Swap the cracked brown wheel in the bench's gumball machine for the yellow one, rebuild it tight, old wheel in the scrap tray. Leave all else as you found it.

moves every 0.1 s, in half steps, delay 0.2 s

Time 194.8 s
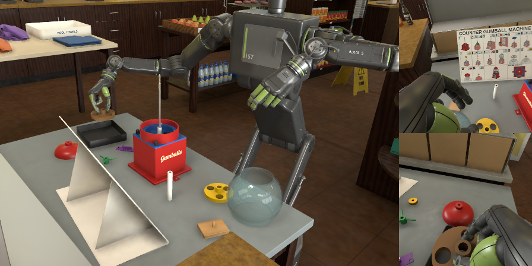C525 R405651613528586457416500445010t516528624i515562626m507545562r490543556l478542551e481615670 L549596511460586530560500580031t515476624i523431625m506430625r490460566l479461559e660557503

hold
Rt501514496i502487496
R500496500500500500500t500509498i501492498l500500499
hold
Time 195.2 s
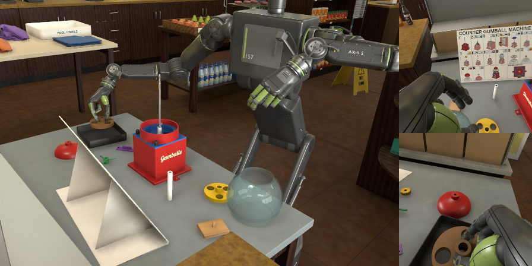C525 R403660614527587458416500446010t516528624i515562626m507545562r490543556l478542551e482616668 L549596511460586530560500580031t515476624i523431625m506430625r490460566l479461559e660557503

hold
Ri502490497
hold
R502494499
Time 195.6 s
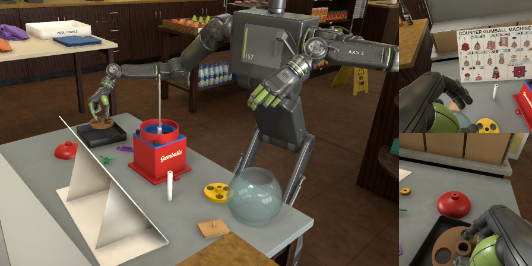C525 R403660614527587458416500446011t515528624i515563626m507545562r490543556l478542550e481616668 L549596511460586530560500580031t515476624i523431625m506430625r490460566l479461559e660557503

hold
hold
R503502500
R502524503
